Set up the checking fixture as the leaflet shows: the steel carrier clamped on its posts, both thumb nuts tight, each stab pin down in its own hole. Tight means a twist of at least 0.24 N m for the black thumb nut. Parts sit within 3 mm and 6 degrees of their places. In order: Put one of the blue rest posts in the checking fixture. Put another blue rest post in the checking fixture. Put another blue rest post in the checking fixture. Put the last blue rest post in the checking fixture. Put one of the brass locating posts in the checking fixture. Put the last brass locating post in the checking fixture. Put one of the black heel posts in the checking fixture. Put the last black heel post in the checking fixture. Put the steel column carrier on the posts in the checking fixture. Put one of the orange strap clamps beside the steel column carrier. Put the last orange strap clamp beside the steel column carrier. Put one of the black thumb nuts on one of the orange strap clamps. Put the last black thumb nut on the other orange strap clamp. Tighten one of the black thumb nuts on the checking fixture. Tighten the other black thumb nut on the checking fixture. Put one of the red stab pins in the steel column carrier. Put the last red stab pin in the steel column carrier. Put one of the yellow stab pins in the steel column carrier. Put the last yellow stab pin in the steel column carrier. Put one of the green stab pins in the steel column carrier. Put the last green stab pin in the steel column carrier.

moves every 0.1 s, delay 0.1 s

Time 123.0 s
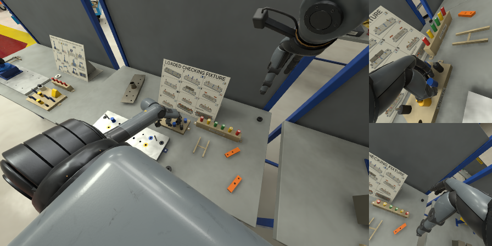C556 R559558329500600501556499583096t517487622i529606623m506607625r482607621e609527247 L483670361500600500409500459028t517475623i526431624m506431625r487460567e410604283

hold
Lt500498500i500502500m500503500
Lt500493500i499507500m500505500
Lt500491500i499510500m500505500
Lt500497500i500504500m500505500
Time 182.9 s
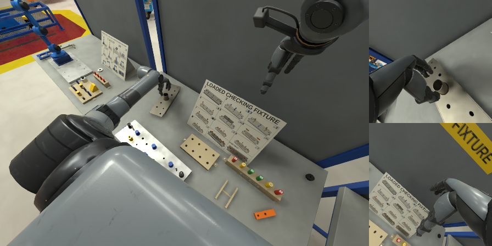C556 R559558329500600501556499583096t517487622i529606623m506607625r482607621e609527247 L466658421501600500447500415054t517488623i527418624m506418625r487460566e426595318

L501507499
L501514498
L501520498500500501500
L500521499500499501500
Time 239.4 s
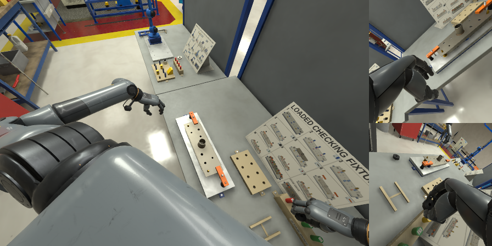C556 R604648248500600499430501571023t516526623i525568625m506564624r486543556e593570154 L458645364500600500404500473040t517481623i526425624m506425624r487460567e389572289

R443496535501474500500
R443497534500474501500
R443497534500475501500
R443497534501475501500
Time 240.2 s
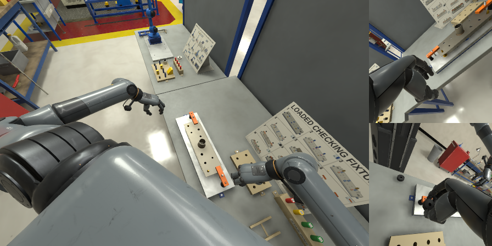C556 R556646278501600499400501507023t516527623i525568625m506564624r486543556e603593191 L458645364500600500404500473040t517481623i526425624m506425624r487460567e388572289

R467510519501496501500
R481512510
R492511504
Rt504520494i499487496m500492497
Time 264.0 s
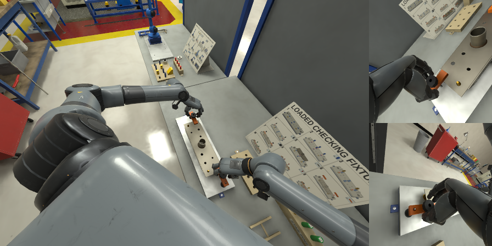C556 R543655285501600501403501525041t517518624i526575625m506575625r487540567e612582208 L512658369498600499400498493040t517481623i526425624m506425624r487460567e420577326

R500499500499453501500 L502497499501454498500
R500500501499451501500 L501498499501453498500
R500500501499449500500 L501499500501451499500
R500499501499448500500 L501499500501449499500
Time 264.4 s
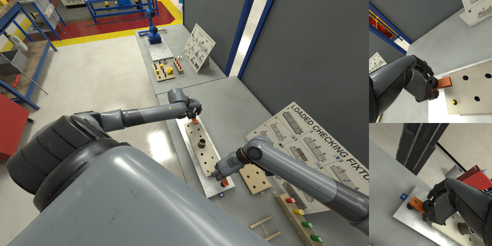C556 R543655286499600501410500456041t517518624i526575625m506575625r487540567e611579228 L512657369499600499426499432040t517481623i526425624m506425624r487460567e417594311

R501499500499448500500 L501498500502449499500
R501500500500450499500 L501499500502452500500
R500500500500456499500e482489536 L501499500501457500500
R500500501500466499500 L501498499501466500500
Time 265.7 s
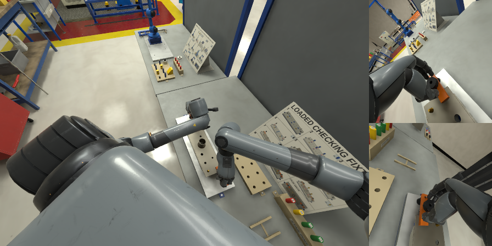C556 R543655285500600500493500400038t517519624i526573625m506574625r487540567e599576253 L513657369500600500519500402038t517480623i526426624m506426624r487460567e441615296

R500500500500511500500t501512497i500495498m500495497r500500498 L500499500500510500500t501489497i500503499m500503498r500500498
R500500501500519500500t502521493i499490496m500490495r500500497 L500500500500517500500t502478494i499507498m500507497r500500497
R500500501499528500500t503528490i499485496m500486495r500500497 L499500501500526500500t503470490i499513497m500512496r500500497
R499499500500537500500t503521494i499488497m500490497r500500497e516501477 L499500501500536500500i499512497r500500497e465482511
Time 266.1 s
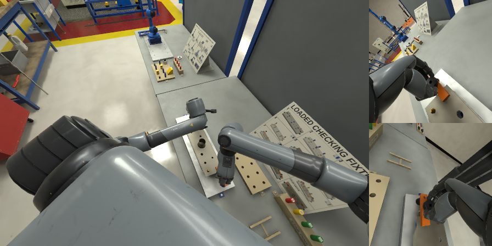C556 R543655286500600500477500403026t517527622i526569624m506569624r487540565e600576251 L513657368499600500503500400026t517474623i526431624m506433623r487459565e437613297

R499499500500545500500t502518495r500500497 L499500502500544500500t503470489i499515496m500512496r500500497
R499499500500550500500t503520494r500500497 L500500502500549500500r500500497
R499500501500552500500r500500497 L500500501499551499500r500500497
R499500501500551501500t503524493i499487497m500490497r500500497 L500500501499550499500r500500497
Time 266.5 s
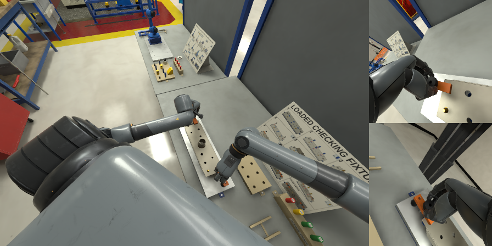C556 R543655286501600500423500436025t517527623i526569624m506567624r487540561e608578238 L513657369499600500446500416024t517473623i525432624m506434623r487459561e422604303

R499499501500549501500t503527491i499485496m500489496e514497456 L500500501499548499500
R499500501500548500500t503528490m500488496r500501498 L500500501499546500500r500499498
R499500501500546500500 L500500502499545500500
R499500501501546500500r500501499 L499500502499544500500
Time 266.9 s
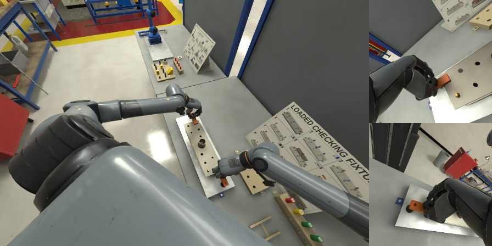C556 R543656285500600499400501504024t517527623i525568624m506567624r487541558e614577219 L513657369499600500404499472024t517473623i525432624m506434623r487459558e416584319

R499500501501547500500 L500500501499545500500r500499499
R499500502500548500500r500501499e477534447 L500499501499548500500
R498500502500550500500 L501499501499550500500
R498499502500552499500 L501499500499550500500
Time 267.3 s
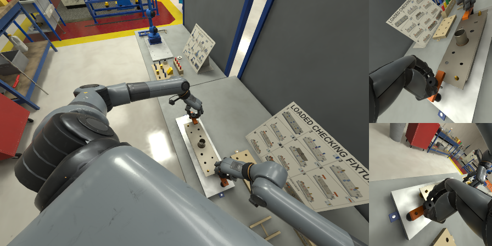C556 R543656285500600499426500567024t517527623i525568624m506566624r487542557e609585199 L512657369499600501407499537024t517473623i525432624m506434623r487458557e426580329

R499499502501553499500 L501499500499550500500
R499499502501553499500t504528490i499487496m500490496 L501499500499551500500
R499499502500553499500 L500499500499551501500
R499499502500553499500t504527490m500491496e428534495 L500499500500551501500
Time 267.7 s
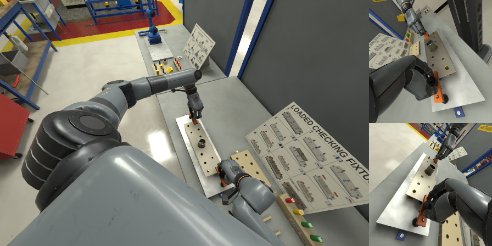C556 R543656285499600500493500600024t516526623i525567624m506566624r486542556e585605180 L512657369501600500456500590024t517473623i525432624m506434624r486458557e446581335

R499499502500553498500 L500499500500551501500t503472490
R500499502499552498500 L501498499500551501500
R500498502499547499500e440514521 L500498499500546501500
R499498501499541499500 L500499500500539501500
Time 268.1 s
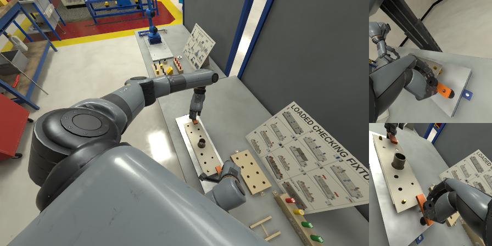C556 R543655285499600500565501576024t516526623i525567624m506566624r486542556e555616181 L513657369501600500529500596024t517473623i525432624m506434624r486458557e462579336

R499498501500530499500 L500498500500529501500e508492503
R500498501500519499500t506528490m500490496 L500498500500519501500e503488504
R500498501499510499500 L500498500501510501500
hold
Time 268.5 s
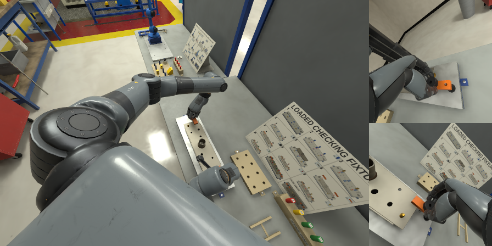C556 R543656285499600501592500539024t515526623i525567624m506567624r486542556e540619187 L513657369500600499568500574024t517473623i525432624m506434624r486458557e467576337

L499498500500500500500t504473490i499514496m500511496
hold
R500500500500500500500 L500500500500500500500
hold
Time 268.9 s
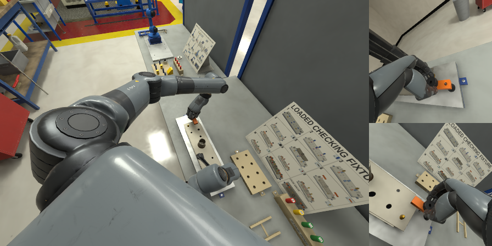C556 R543656285500600500593500536024t516526623i525567624m506567624r486542556e538619188 L513657369500600500570500572024t517473623i525432624m506433624r486458557e467576337

hold
hold
R500500500500500500500 L500500500
hold
hold
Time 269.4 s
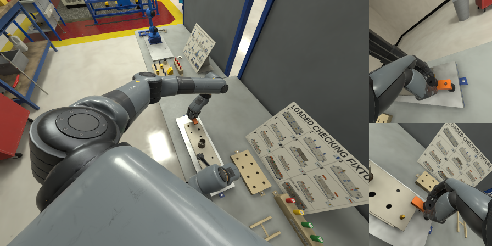C556 R543656285499600501593500536024t516527623i525568624m506567624r486542556e539619188 L513657369500600500570500572024t517473623i525432624m506433624r486458557e468576337

hold
hold
R500499501499497500500t503516495i499492498m500494498 L500499500500498500500t502485496i499508498m500506498
R500498502499494500500t500502500i500499500m500499500 L499499500500494500500t500499500i500501500m500501500
R499499502499490500500t500499500i500501500m500501500 L499499500500490500500t500501500i500499500m500499500
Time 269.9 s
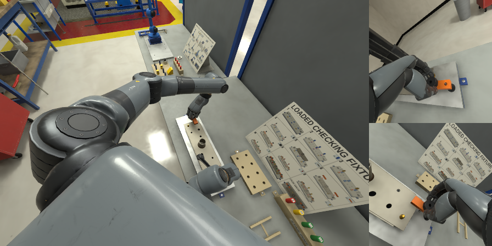C556 R543656285499600501592500538025t517526623i525568624m506567624r486542556e539619187 L513657369500600500568500573025t516474623i525432624m506433624r486458557e468576337

R499499501499485500500t500499500i500502500m500502500 L500499500500486500500t500501500i500498500m500499500
R499500501499475500500t500499500i500502500m500502500 L500500500500477500500t501501500i500497500m500498500
R499500500500467500500t500499500i500503500m500502500 L500500500500468499500t501501500i500497500m500498500
R500500499500458500500t500494500i501505500m500505500r500499503e553489482 L500500500500460499500t501506500i500495500m500494500r500501503
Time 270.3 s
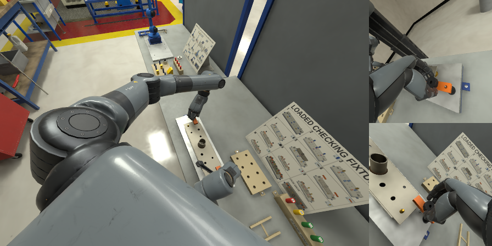C556 R543655286499600500578500563031t516523623i526570624m506569624r486542556e546618184 L513657369500600500545500589030t516477623i526429624m506431624r486458557e466577337

R500501498500451500500t500494500r500499505 L500500499500454500500i500497500m500494500r500502506
R501501499500448500500r500500506 L500500499500451500500t500504500i500498500m500496500r500502506e463502499
R501500499500447501500t500499500m500502500r500499506 L500500500500450499500r500501506
R500500500500447501500t500501500r500499505e575464514 L499500501500450499500r500500504
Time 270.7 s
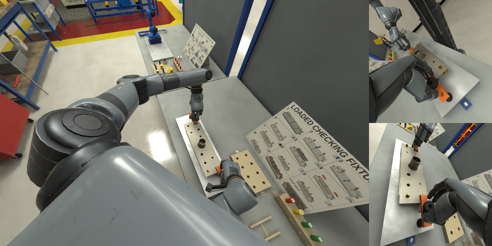C556 R542656286500600500518500598041t516517623i526574624m506574624r487542562e570612179 L513657369499600500479500598040t517482623i526425624m506425624r487460563e455578337

R500500500500448501500 L499500500500450499500r500500503
R501501499500448501500 L500500500500450499500
R501500499500448501500r500500501 L500500500500450499500e453493486
R502500500499449501500 L500500500501451499500
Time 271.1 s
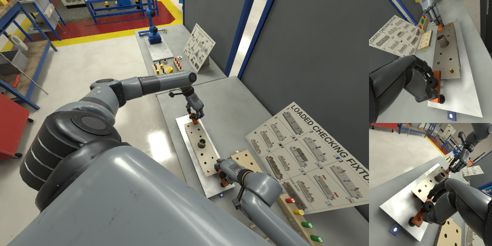C556 R542656285501600501444500583040t516518623i526575624m506575624r487540566e600595188 L513658369499600500418499558040t517482623i526425624m506425624r487460566e435579333

R503500500499450501500 L499500499501452499500
R502500500499452501500e518468553 L500500499501454499500e469499482
R501500500499455501500 L501500498501457499500e476520473
R500500500499456501500 L502500498501458498500e483534467
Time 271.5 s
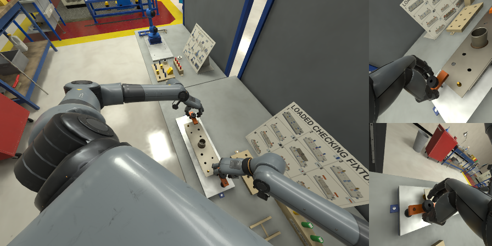C556 R543656285500600501403500526040t516518623i526575624m506575624r487540567e614578211 L512658369498600499400498492041t517482623i526425624m506425624r487460566e420575327

R500499500499455500500 L501500498501458499500
R500499500499453500500 L501499499501456499500
R500500500499450500500 L501499500502453500500
R500500500499448500500 L500500500502451500500
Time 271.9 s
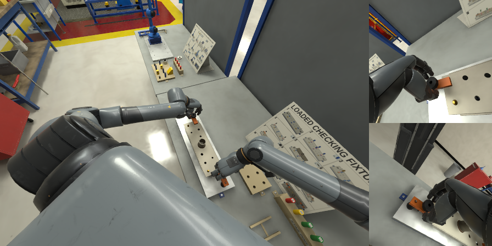C556 R543656286500600501408500460040t516518623i526575624m506575624r487540567e612576229 L513657369500600498425499434041t517482623i526425624m506425624r487460566e416591314

R500500500499447500500 L501500500502450500500
R501500500499449500500 L501500499501451500500
R501500500499455500500e480495534 L501500499501456501500
R500499500500463499500 L501499499501465501500
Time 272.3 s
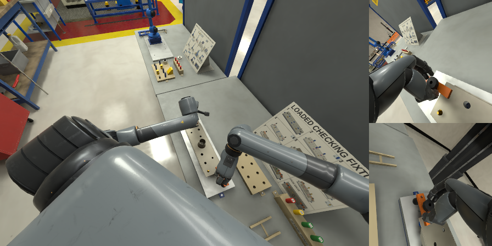C556 R543656286499600501460500409040t516518623i526575624m506575624r487540567e604576246 L513657369501600499486499401041t517482623i526425624m506425624r487460566e428608301

R500499500500474499500 L501499499501476501500
R500500499499484499500 L500499499501485501500
R500500499
R500500500500498500500
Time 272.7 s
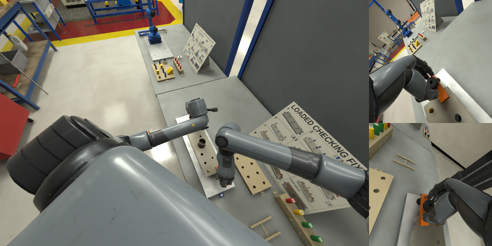C556 R543655285500600500492500400040t516518623i526575624m506575624r487540567e599574254 L512657369500600500519500402041t517482623i526425624m506425624r487460566e439613298

hold
R500500500
hold
hold
R500500499
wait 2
R501500499500501500500t500501500 L500500500500501500500t500499500i500501500
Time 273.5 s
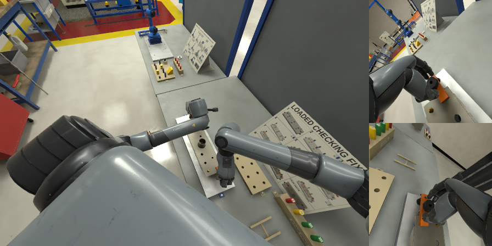C556 R543655285499600500493500400040t516518623i526575624m506575624r487540567e599574254 L513657369500600500518500402041t517482623i526425624m506425624r487460566e439613298

R500500499500504500500t500507500i499494500m500494500 L500500500500503500500t500493500i499506500m500506500
R500500500500509500500t500512500i499489500m500489500 L500500500500508500500t500488500i499511500m500511500
R500500500500515500500t500502500i500498500m500498500 L501500500500514500500t501493499i500503500m500503500
R500500500500524500500t501507498i500499499m500499499r500500499 L500499500500523500500t502484496i500506498m500505498r500500497
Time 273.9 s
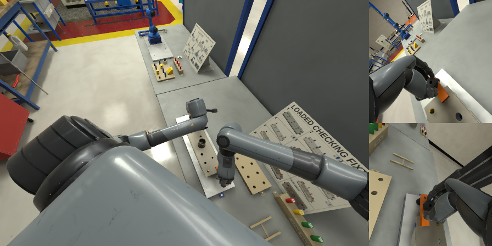C556 R543655285500600500484500401027t516525624i525568625m506569624r487540567e600575253 L513657369500600500510500400028t517476624i525432625m506433624r487460566e438613298

R500500500500533500500t503519494i500494498m500494497r500500497 L499500500500532500500t503473491i499510497m500508496e468483509
R500500500500542500500t504529490i499487496m500487495 L499500501500541500500t502472490i499513496m500511495r500500497
R499500499500548500500i499486496r500500497e521500464 L499499502500547500500t502470489i499516495m500513495r500500497
R499500499500551500500t503528490i499485496m500486495r500500497 L500499501499550500500m500512496r500500497
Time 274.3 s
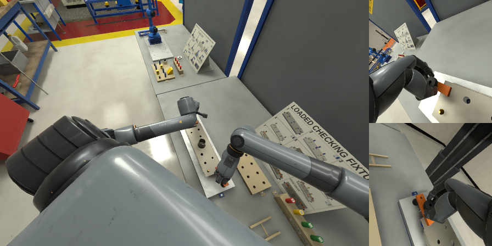C556 R543656285500600500436500423025t517528623i525568624m506569623r487540564e605576244 L513658368499600500460500408024t517473623i525432624m506433623r487460563e426607302

R499500500500552500500r500500497 L500499501499550500500r500500497
R499499500500550500500r500500497 L500499501499548499500r500500497
R499500501500547501500r500500497 L500499502500546499500
R500500501500545501500 L499499502500544500500i499515496r500499498
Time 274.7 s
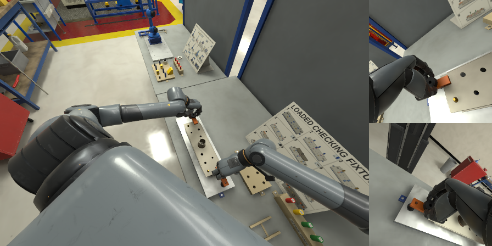C556 R543656285500600500400500496024t516527623i525567624m506568623r487541560e614576221 L513658368499600500406499465024t516473623i525433624m506433623r487460559e416584319

R500500501500544500500t504529489r500501498 L499499502499542500500
R500500501500544500500 L500499502499543500500
R499500501500546500500 L500499502499545500500i499516495r500499499
R499500501500549500500r500501499 L501498501499548500500
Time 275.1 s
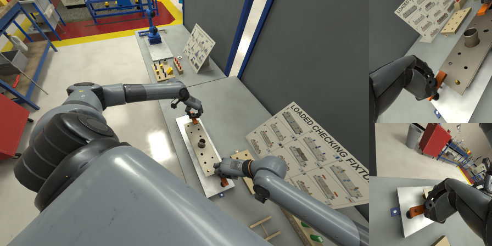C556 R543656285500600499419500559024t516527623i525568624m506568623r487542558e612582203 L512658369499600501404499527024t516473623i525432624m506433623r487459558e424578329

R499499501501551499500 L501498501499550500500
R499499502501552499500 L501498501499551500500
R500499502500553499500 L501498501499551500500
R500499502500553499500 L501498501500551500500
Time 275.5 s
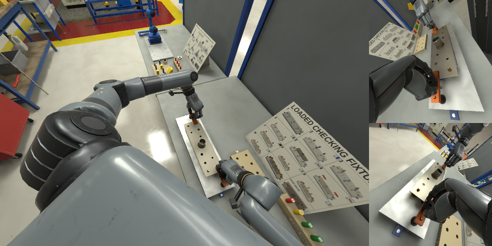C556 R543656285499600500472500596024t516527623i525567624m506568623r486542557e598596187 L512658369500600500439500580024t516473623i525432624m506433624r487458557e437580333

R500499502500553498500 L501498500500551501500
R500499501500553498500 L501498500500550501500t503472490r500499499
R501499501500553499500e431526508 L501498500500550501500
R501499501499551499500 L501498500500549501500
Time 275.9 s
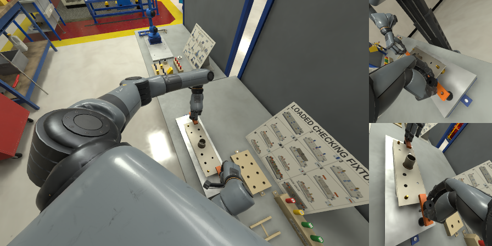C556 R543656285499600500548500588024t516527623i525567624m506568623r486542557e568613178 L513658369501600500509500600024t516473623i525432624m506433624r486457556e457579336

R501499501499545499500 L501498500500544501500e520493501
R501498501499536499500 L501497499500536501500
R501498500499525499500 L501497499501525501500
R501498500499516499500 L501498499501515501500
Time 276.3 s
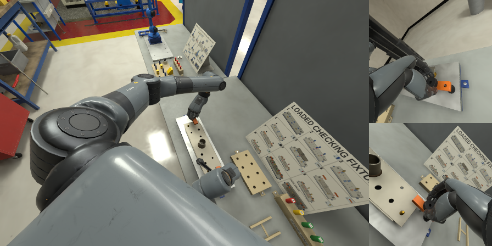C556 R543656285499600500589501545024t516527623i525567624m506568623r486542557e545618185 L513658368501600499563500578024t516473623i525432624m506433624r486457556e467577336

hold
R501498500500502500500 L500497499500502500500
hold
hold
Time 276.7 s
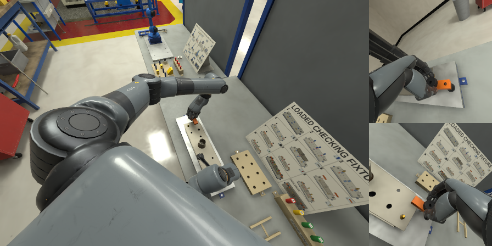C556 R543656285499600501593500536024t516527623i525567624m506568623r486542557e540619188 L513658368500600500570500572024t516473623i525432624m506433624r486457556e467577336

R500500499500500500500 L500499499
hold
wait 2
R500500499500500500500 L500499499
hold
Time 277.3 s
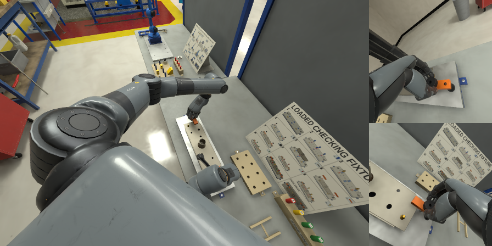C556 R543656285499600501594500535024t516527623i525567624m506568623r486542557e540619188 L513658368500600500570500572024t516473623i525432624m506433624r486457556e467577336

hold
hold
R500499500499497500500t503525492i499488497m500489496 L500499499500498500500t504476492i499513496m500510496
R501499500498493500500t501511498i500495499m500495499 L500498499500494500500t501490498i500505499m500504499
R501499500498489499500t500499500i500501500m500501500 L500498499500490500500t500501500i500499500m500499500
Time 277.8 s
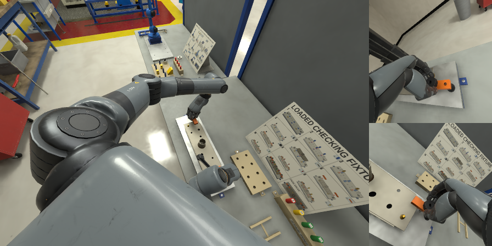C556 R543656285499600501593500537025t517527623i525567624m506568624r486542557e540619187 L513658368500600500568500573024t516474623i525432624m506433624r486457556e467577336

R500499500499484499500 L500498499500486500500
R500500500500475500500t499500500i500502500m500502500 L501499500500477500500t500501500i500498500m500498500
R500501499499466501500t499499500i500503500m500502500 L500500500500468500500t500501500i500498500m500498500
R500501499499457501500t499496499i500505500m500505500e553488484 L500500499500460500500t501504500i500495500m500496500r500500501
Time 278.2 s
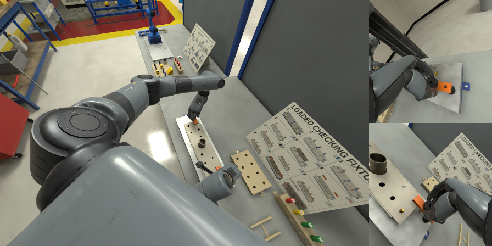C556 R543656285500600500574500568031t517523624i526570624m506570624r486542557e551617182 L513658369500600500539500592030t515477623i526430624m506431624r486457556e465578337

R500500500500451500500t500494499i500505500m500505500r500499505 L500500500500454500500t501506500i500495500m500495500r500501505
R500500500500448500500t500495500m500503501r500498506 L500500500500451500500t501505500
R499501499500447501500t500498501r500498507e573470504 L499500500500450499500t501502500r500501505e455503496
R499500499500446501500m500501500r500499505 L499500500500450499500r500501505
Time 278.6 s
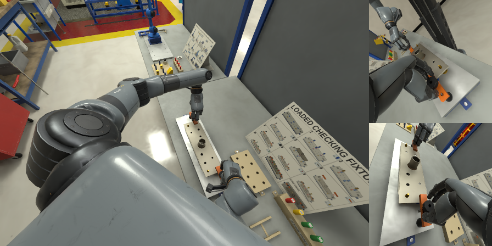C556 R543656285500600500519500598040t516518623i526574624m506574624r487541562e571611178 L513658368499600500479500598040t516482623i526425624m506426624r487458561e455580336

R500500499500447501500 L499500500500450499500r500501505
R501500500499447501500r500500502 L500500500500450499500
R502501500499447500500 L500500500501450499500e453496484
R502500500500448501500 L500500500501451499500
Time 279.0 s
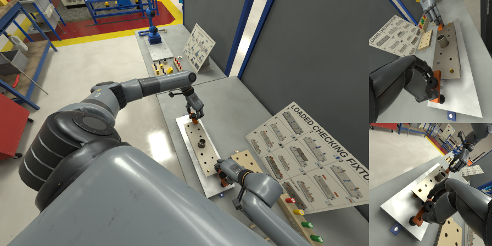C556 R542656285500600500444500583040t516518624i526575624m506575624r487540566e601594189 L513657369499600500418499558040t517482623i526425624m506426624r487459566e435581332

R502500500499450501500e532455558 L499501500501452499500
R502500500499452501500 L500501499501455499500e470502481
R501500500499454501500 L501500498501457499500e477514476
R501499500499455500500 L502499498501457499500
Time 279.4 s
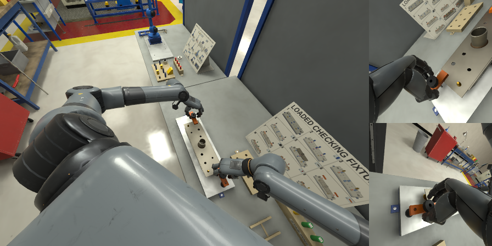C556 R543656285500600501403500526040t516518624i526575624m506575624r487540567e615577211 L512658369499600499400498492040t517482623i526425624m506426624r487459566e420579325

R500499499499453500500 L502499498501457499500e493535467
R500499499499451501500 L501499498502455499500
R500499500499449501500 L500500499502452499500
R500499500499447500500 L501500500502450500500
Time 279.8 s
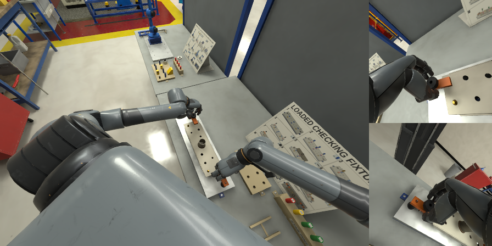C556 R543656285500600501409500459040t516518624i526575624m506575624r487540567e613574230 L512658369500600499426499433040t517482623i526425624m506426624r487459566e416593312

R500499500499446500500 L501500500501449500500
R500499500499449500500 L501500499501452500500
R500499500499455500500 L501500499501458501500e538522487
R500499499499463499500 L501499499501466501500
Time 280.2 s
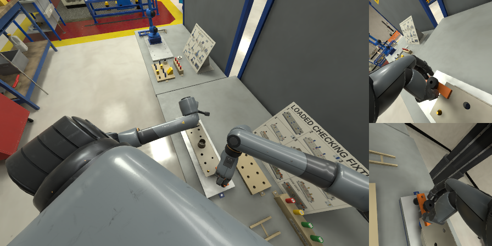C556 R543656285499600501460500408041t516518624i526575624m506575624r487540567e604575247 L513658369501600499488499401040t517482623i526425624m506426624r487459566e429610299

R500499499500474499500 L501499499501477501500
R500499500500485500500 L501499499501486501500
R500499500499493500500
hold
